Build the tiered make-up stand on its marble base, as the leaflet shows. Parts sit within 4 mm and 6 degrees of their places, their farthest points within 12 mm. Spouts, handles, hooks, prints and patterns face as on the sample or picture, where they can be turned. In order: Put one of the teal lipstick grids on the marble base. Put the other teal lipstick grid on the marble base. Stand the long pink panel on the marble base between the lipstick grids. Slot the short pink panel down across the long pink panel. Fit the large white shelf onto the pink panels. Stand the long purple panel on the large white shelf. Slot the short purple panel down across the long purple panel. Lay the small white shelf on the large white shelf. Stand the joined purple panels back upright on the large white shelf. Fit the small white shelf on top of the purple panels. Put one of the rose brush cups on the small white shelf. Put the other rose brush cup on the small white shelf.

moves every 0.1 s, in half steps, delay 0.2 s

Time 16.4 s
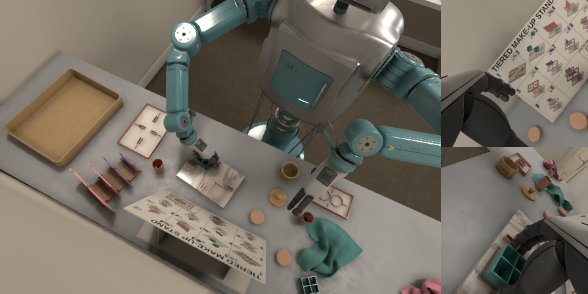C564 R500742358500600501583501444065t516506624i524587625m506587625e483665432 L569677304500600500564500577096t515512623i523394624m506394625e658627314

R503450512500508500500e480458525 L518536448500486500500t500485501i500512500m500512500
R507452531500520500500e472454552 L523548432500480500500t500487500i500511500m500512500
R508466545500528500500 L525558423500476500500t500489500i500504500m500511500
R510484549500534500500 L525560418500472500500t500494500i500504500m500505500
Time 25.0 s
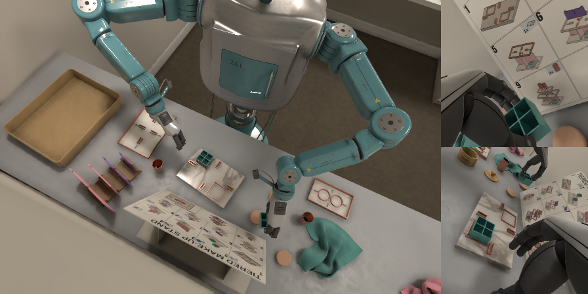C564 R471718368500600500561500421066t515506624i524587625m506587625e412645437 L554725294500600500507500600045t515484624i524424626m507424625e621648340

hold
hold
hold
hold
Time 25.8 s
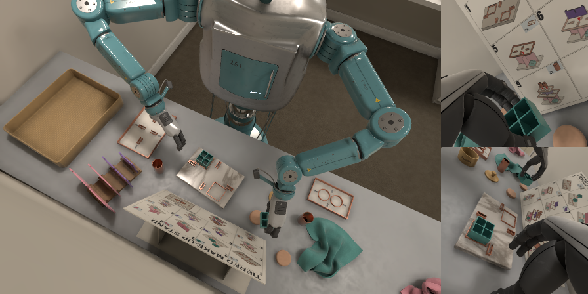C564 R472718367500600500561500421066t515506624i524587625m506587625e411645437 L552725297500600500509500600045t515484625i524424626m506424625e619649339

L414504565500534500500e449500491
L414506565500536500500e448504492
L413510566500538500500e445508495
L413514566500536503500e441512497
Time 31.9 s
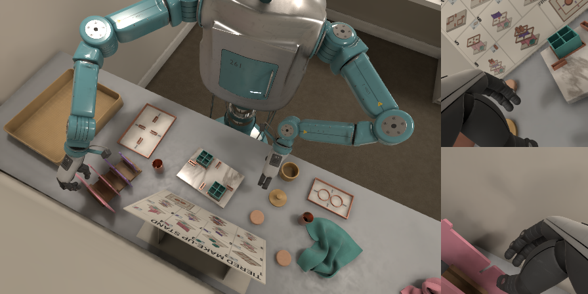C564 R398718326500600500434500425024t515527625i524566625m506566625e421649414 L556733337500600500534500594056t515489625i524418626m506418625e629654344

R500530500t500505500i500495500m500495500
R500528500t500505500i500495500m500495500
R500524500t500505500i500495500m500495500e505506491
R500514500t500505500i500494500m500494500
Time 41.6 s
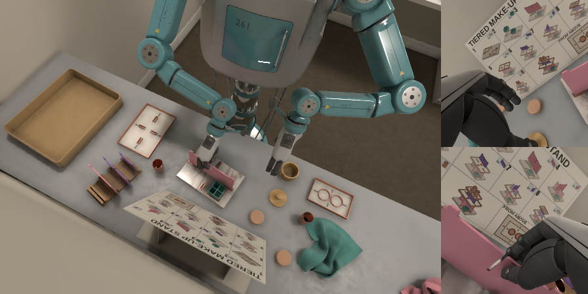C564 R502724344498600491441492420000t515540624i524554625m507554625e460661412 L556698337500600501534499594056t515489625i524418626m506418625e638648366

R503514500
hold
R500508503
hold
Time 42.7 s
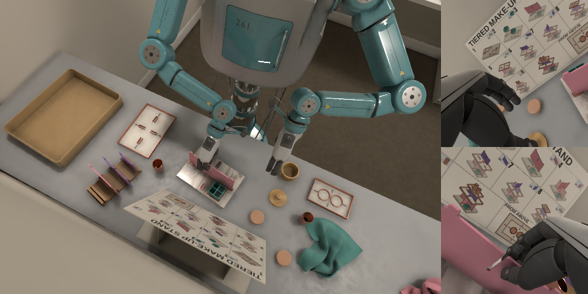C564 R502726344498600491441492420001t515539624i524555625m507555625e461662412 L556698337500600501534499594056t515489625i524418626m506418625e638648366

Rt500494500i500507500m500506500
Rt500492500i500508500m500508500
Rm500506500
hold
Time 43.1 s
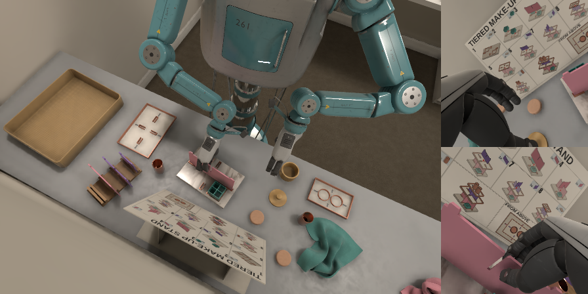C564 R502726344498600491441492420013t515533624i524561625m507561625e461662412 L556698337500600501534499594056t515489625i524418626m506418625e638648366

R500496500
R500476500
R498454503e481482492
R490432510501496498500e462472493
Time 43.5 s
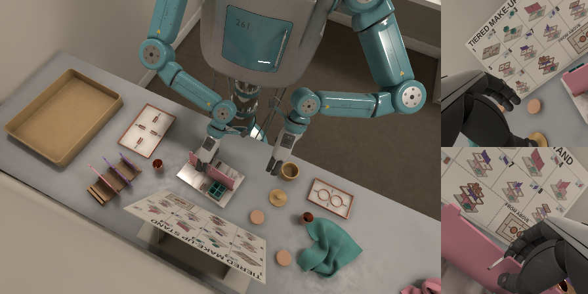C564 R502726344498600491441492420019t515530624i524564625m507564625e461662412 L556698337500600501534499594056t515489625i524418626m506418625e638648366

R477422523503490500500e446468504
R457438545506486499500e426470526
R438466563506482499500e412472551
R428492573507478501500e410472570
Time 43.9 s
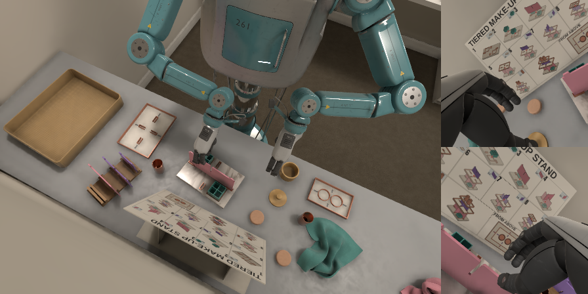C564 R499711348499600492445493417019t515530624i524564625m507564625e454657411 L556698337500600501534499594056t515489625i524418626m506418625e638648366

R428508576508478499500e416470579
R432518574508480499500e427470580
R437520568506482499500e440470577
R448516553504488501500
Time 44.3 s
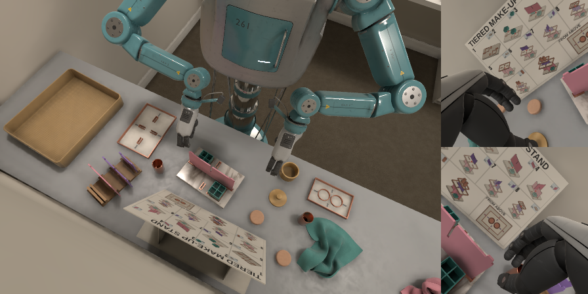C564 R484710364500600497459497409019t515530624i524564625m507564625e435651425 L556698337500600501534499594056t515489625i524418626m506418625e638648366

R463514537503492500500
R482508519
hold
hold
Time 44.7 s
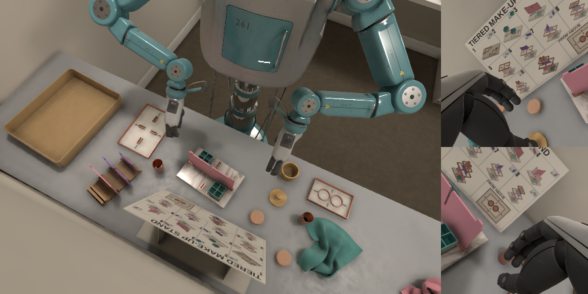C564 R474713374500600499467500406019t515530624i524564625m507564625e425645438 L556698337500600501534499594056t515489625i524418626m506418625e638648366

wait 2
B500500499
B500499495
B501497486
B502495475
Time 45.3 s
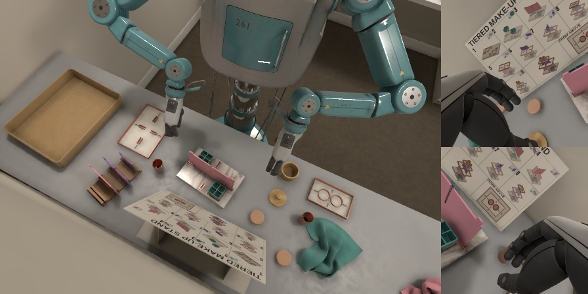C564 R474713374500600500466500406019t515530624i524564625m507564625e424645440 L556698337500600501534499594056t515489625i524418626m506418625e638648365

B503492465
B503490456
B503488448
B504486440
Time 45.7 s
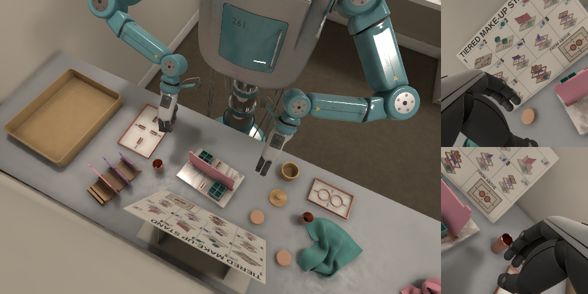C564 R466713380500600500460500408019t515530624i524564625m507564625e422645448 L546698337500600501541499591056t515489625i524418626m506418625e630648359

B504485434
B505484429
B505483426
B505483424
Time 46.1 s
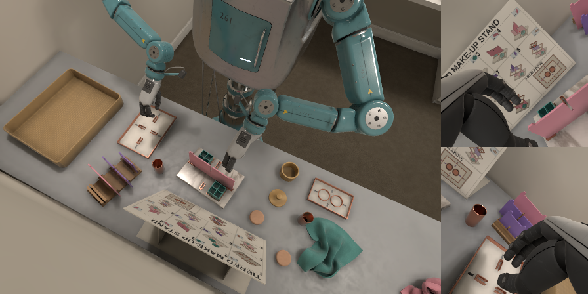C564 R449713396500600500444500417019t515530624i524564625m507564625e418645472 L520698340500600501557499582056t515489625i524418626m506418625e606648346

B504483423
L500500500499500502500 B504483423
B505483425
L502500501 B505483428
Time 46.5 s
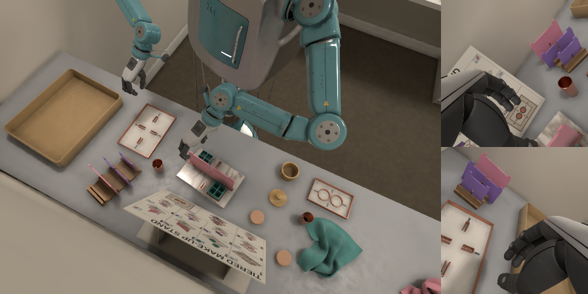C564 R432713421500600499426500433019t515530624i524564625m507564625e420645502 L487698350501600500574499567056t515489625i524418626m506418625e573648336

B504485433
B504486439
B504488446
B503490453
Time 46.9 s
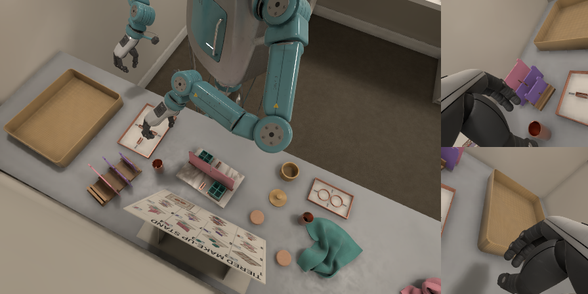C564 R422713449500600499413500451019t515530624i524564625m507564625e428645531 L460698367500600500587500548056t515489625i524418626m506418625e540648334

B502492462
B502493472
B502496482
B501498492
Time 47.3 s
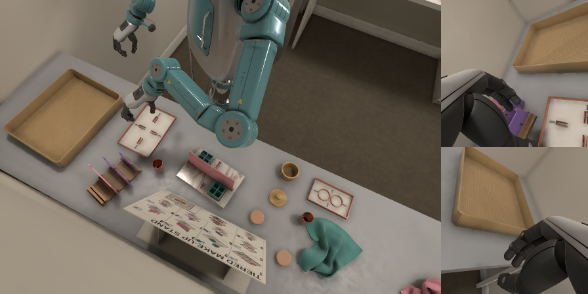C564 R419713469500600499406500466019t515530624i524564625m507564625e438645550 L443698382500600500594500534056t515489625i524418626m506418625e516648337

hold
hold
hold
hold
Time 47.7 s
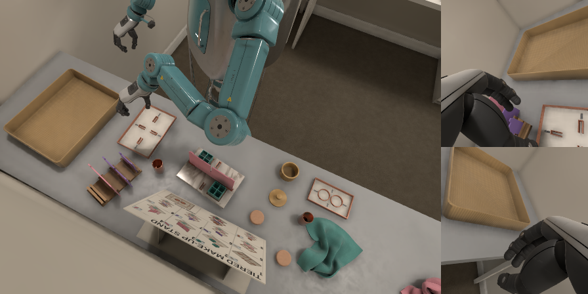C564 R418713472500600499405500468019t515530624i524564625m507564625e439645552 L441698385500600500595500532056t515489625i524418626m506418625e514648338

L489502479500496500500t500498500i500501500m500502500
L476502453500492500500t500493500i500507500m500508500
L462502428500486500500t500488500i500512500m500512500
L455504412500480500500t500489500i500512500m500512500
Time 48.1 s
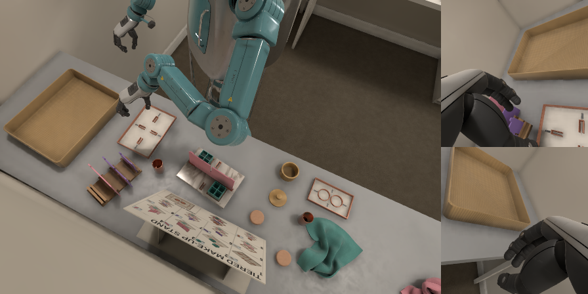C564 R418713472500600499405500468019t515530624i524564625m507564625e439645552 L440698383500600500594500533056t515489625i524418626m506418626e514648337

L451504404500474500500t500490500i500506500m500506500
L449504402500472500500t500496500i500505500m500505500
L448508401500470500500i500501500m500501500
L449514402499470502500t500496499i500504499m500504499e472494506
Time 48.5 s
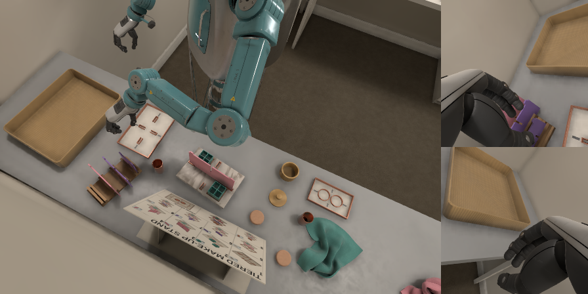C564 R418713472500600499405500468019t515530624i524564625m507564625e439645552 L430699363500600500588500548030t515476625i524430626m506431626e513645336

L450522405499470502500t500498500i500502500m500501500
L453532408499472502500
L459550420499476502500
L466562436499480502500
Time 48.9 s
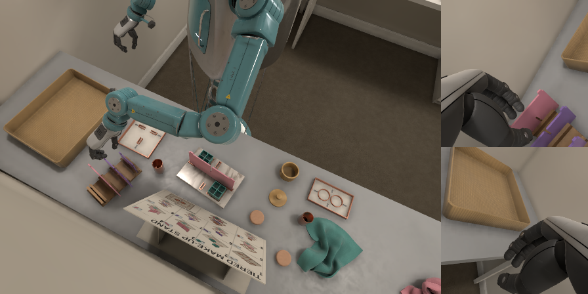C564 R418713472500600499405500468019t515530624i524564625m507564625e439645552 L419703341500600501575499566024t515473625i524434625m506434625e507645338

L480562464499486502500
L493552487
L498530499497498500500
hold
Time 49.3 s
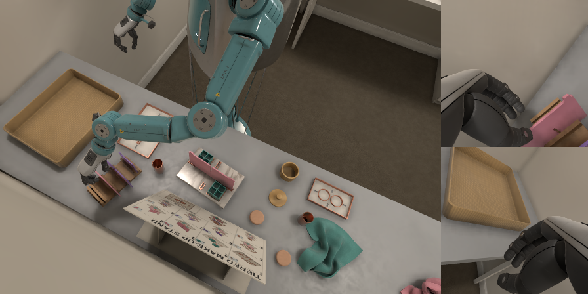C564 R418713472500600500405500468019t515530624i524564625m507564625e439645551 L413715330500600501566500576024t515473625i524434626m506434626e501649344

L500502500
L500502500500500500500
hold
L499498502
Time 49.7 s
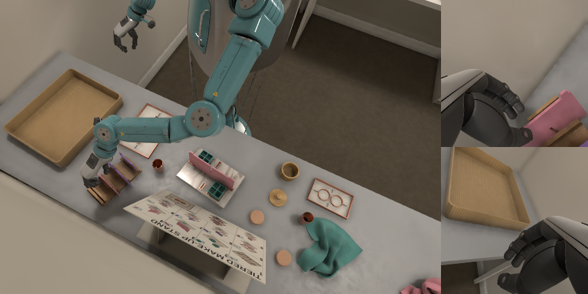C564 R418713472500600499405500468019t515530624i524564625m507564625e439645551 L413717330500600500565500576024t515473625i524434626m506434626e500650345

L491486508500502500500
L483480515
L486496515500502500500
L491514508
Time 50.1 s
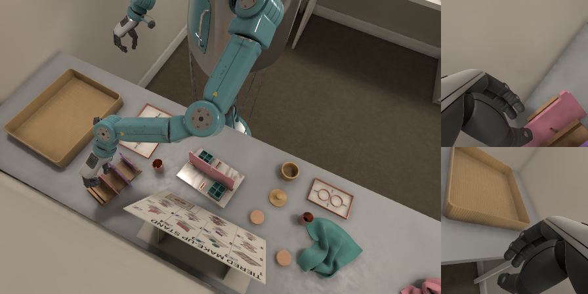C564 R418713472500600499405500468019t515530624i524564625m507564625e439645552 L412716331500600500566500575024t515473625i524434626m506434626e499649345

L496514505
L499506502
hold
hold
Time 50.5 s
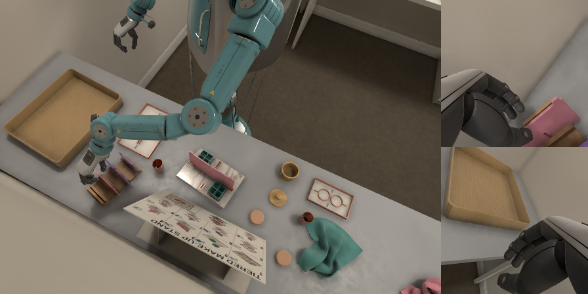C564 R418713472500600499405500468019t515530624i524564625m507564625e439645552 L410717332500600500566500575024t515473625i524434626m506434626e498650347

L500510500t500496500i500504500m500503500
L500520500t500494500i500506500m500506500
L500524500501502498500i500506500
L501524498t500494500i500506500m500506500
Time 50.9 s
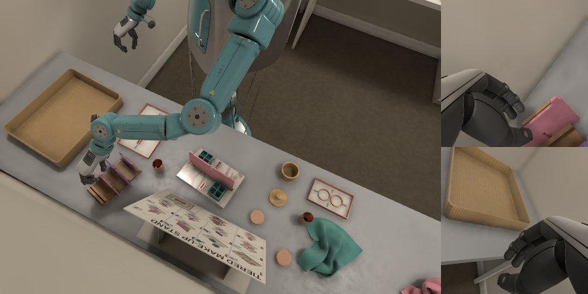C564 R418713472500600499405500468019t515530624i524564625m507564625e439645552 L410718332500600500566500575023t515472625i524435626m506434626e498650347

L500522500t500494500i500506500m500506500
L502520501t500494500i500506500m500506500
L500512500t500494499i500507499m500506499
Lt500494499m500506499
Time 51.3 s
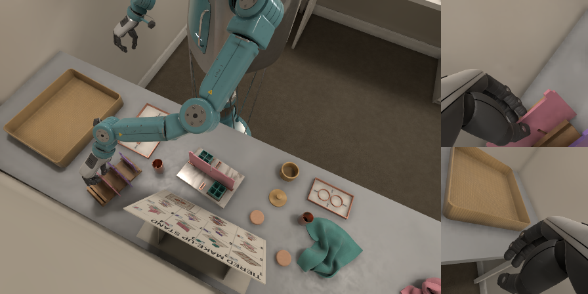C564 R418713472500600499405500468019t515530624i524564625m507564625e439645552 L410724332501600500567499574006t516464625i524443626m506443626e496652349

Lt500496498i499502499m500501499
Lt501490496i498504498m500502498
Lt501486495i498506498m499504497
Lm499506497
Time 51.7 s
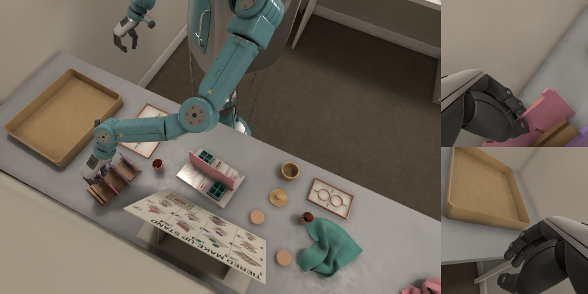C564 R418713472500600499405500468019t515530624i524564625m507564625e439645552 L410725332501600500567499574001t515462625i524446626m507446626e496653350

hold
Li498507497
hold
hold
hold
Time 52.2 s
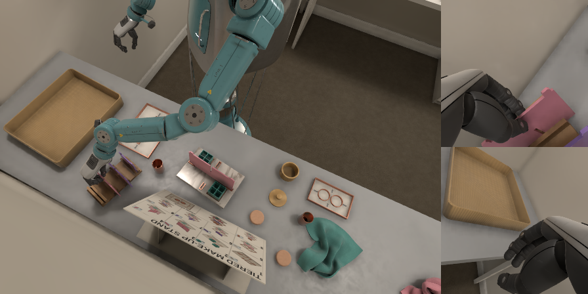C564 R418713472500600499405500468019t515530624i524564625m507564625e439645552 L410725332501600500567499574000t515461624i524446626m506446625e496653350

Le507514508
Le509526517
Le510530523
Le509528525
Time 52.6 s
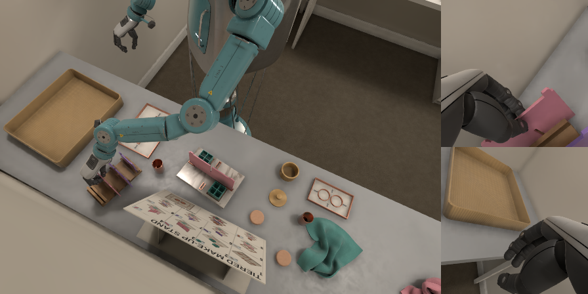C564 R418713472500600499405500468019t515530624i524564625m507564625e439645552 L410725332501600500567499574000t515460624i523446625m506446625e497655351

Le508528526
Le506526528
Le504526531
Le501522528
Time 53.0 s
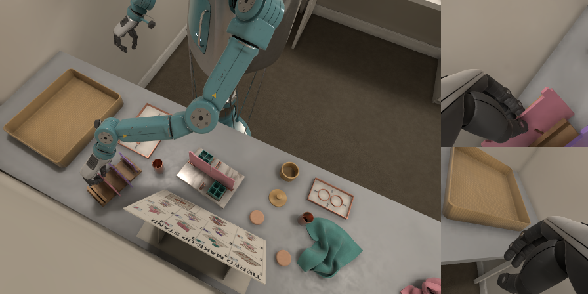C564 R418713472500600499405500468019t515530624i524564625m507564625e439645552 L410725332501600500567499574000t515460624i523446625m506446625e498660355

hold
hold
hold
L500482500
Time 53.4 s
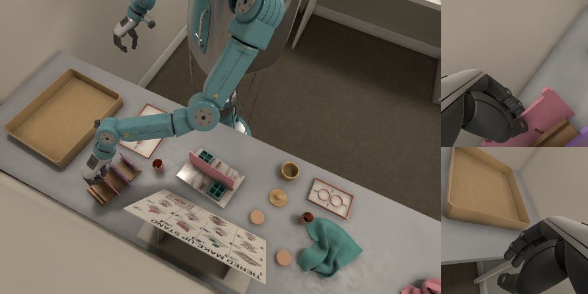C564 R418713472500600499405500468019t515530624i524564625m507564625e439645552 L410725332501600500567499574000t515460624i523446625m506446625e498664360

L500462500
L502448501500502500500
L502438501500506500500
L503418500500514500500
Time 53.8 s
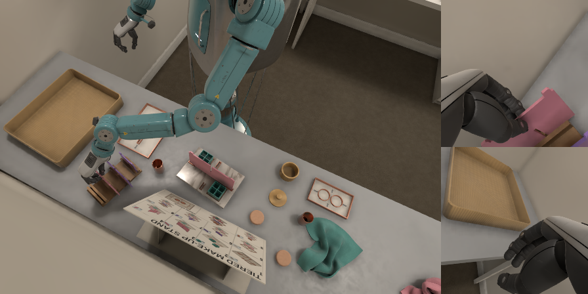C564 R418713472500600499405500468019t515530624i524564625m507564625e439645552 L410719332501600500567500574000t515460624i523446625m506446625e499664359

L504400501500520500500
L507390501500522500500
L512390501501526498500
L517390501503530500500
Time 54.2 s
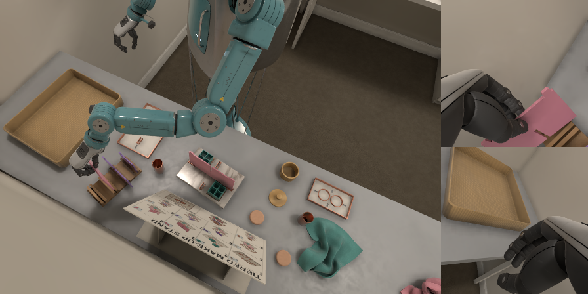C564 R418713472500600499405500468019t515530624i524564625m507564625e439645552 L411698332500600500576500565000t515460624i523446625m506446625e503659352

L524390501500532500500
L533392503500534500500
L545398504501534498500e530456455
L565414505501536498500
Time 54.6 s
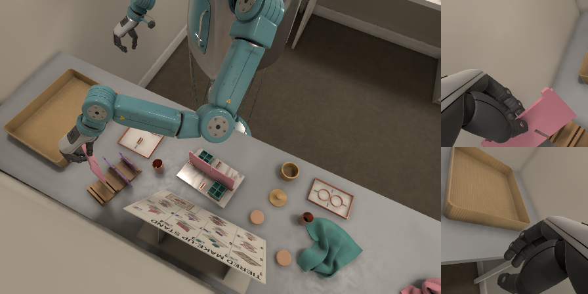C564 R418713472500600499405500468019t515530624i524564625m507564625e439645552 L415677333500600499588500548000t515460624i523446625m506446625e505654345

L582434505501538498500
L598466505503538500500
L606496507503538500500
L605520508501538498500
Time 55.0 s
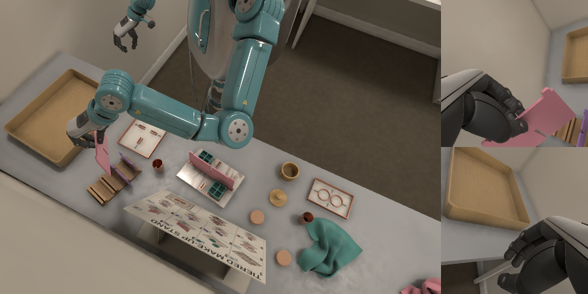C564 R418713472500600499405500468019t515530624i524564625m507564625e439645552 L433660335500600499598500519000t515460624i523446625m506446625e521645334

L602532509501536498500e616488497
L601538510501536498500e611502513
L602542509501536498500e601518530
L605542508501536498500e591534546
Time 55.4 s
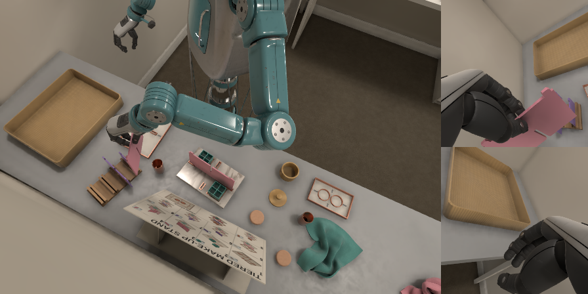C564 R418713472500600499405500468019t515530624i524564625m507564625e439645552 L453665337500600499600500495000t515460624i523446625m506446625e541643332

L606542507501534498500
L606544507501532498500
L605546508501532498500
L603548507501528498500
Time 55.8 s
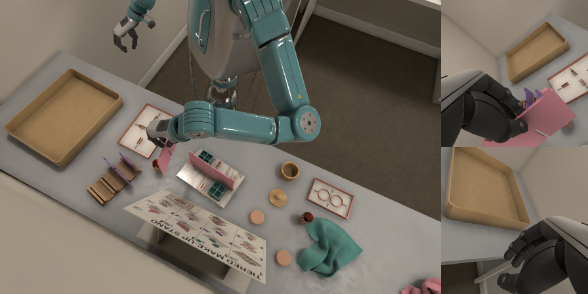C564 R418713472500600499405500468019t515530624i524564625m507564625e439645552 L478675339500600499594500466000t515460624i523446625m506446625e564651345

L602552506501526498500
L595560505500522497500
L583566507500518497500
L555562505501512498500
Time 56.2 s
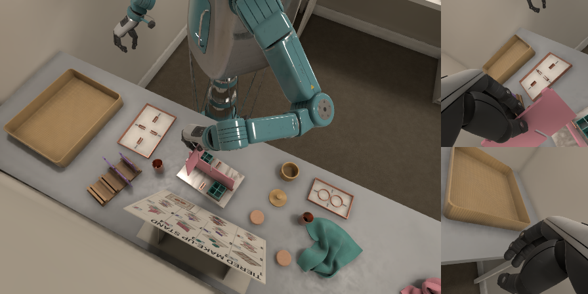C564 R418713472500600499405500468019t515530624i524564625m507564625e439645552 L497684341499600499586500450000t515460624i523446625m506446625e575654356

L524552501500506500500
L506532499
hold
hold
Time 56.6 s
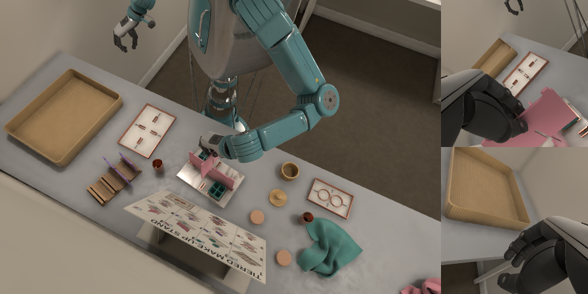C564 R418713472500600499405500468019t515530624i524564625m507564625e439645552 L506696342499600499582500443000t515460624i523446625m506446625e581656366

hold
L500504500503500500500
L498508499
L498508499503500502500
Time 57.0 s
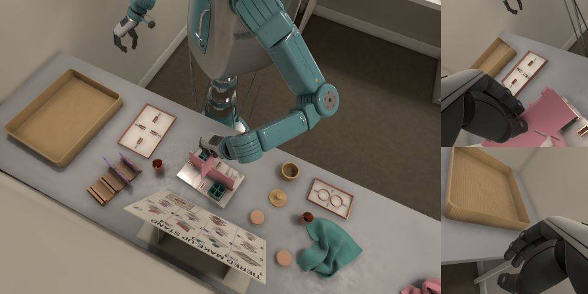C564 R418713472500600499405500468019t515530624i524564625m507564625e439645552 L506696342500600499582500443000t515460624i523446625m506446625e581656366

L498508499503498502500
L498510499
L498512499
L500518500
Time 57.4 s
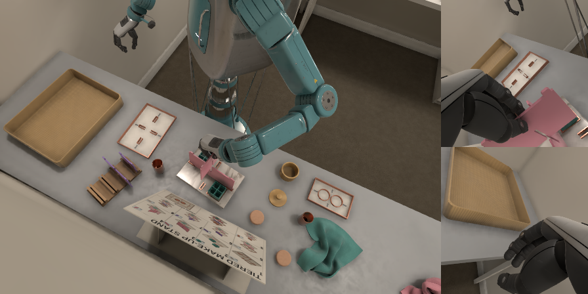C564 R418713472500600499405500468019t515530624i524564625m507564625e439645551 L506698342499600502583502444000t515460624i523446625m506446625e580657367

L500522500
L500526500
L501530498m500504498
L501530498
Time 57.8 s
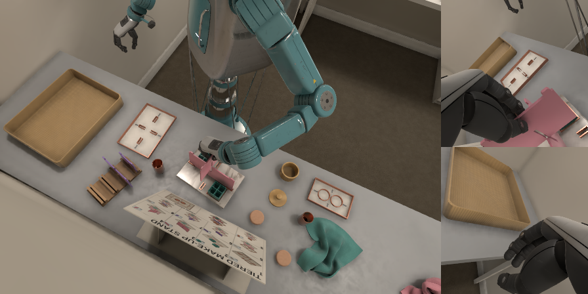C564 R418713472500600499405500468019t515530624i524564625m507564625e439645552 L506702342498600502583502444000t515460624i523447625m506446625e580658367

L502530501
L502530501
L503530500
L501530498
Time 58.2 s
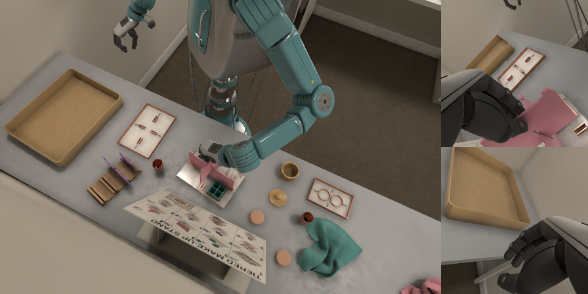C564 R418713472500600499405500468019t515530624i524564625m507564625e439645552 L506708342498600502583503444000t515460624i523447625m506446625e579659368

L500530500
L499528502
L500528500
L500530500
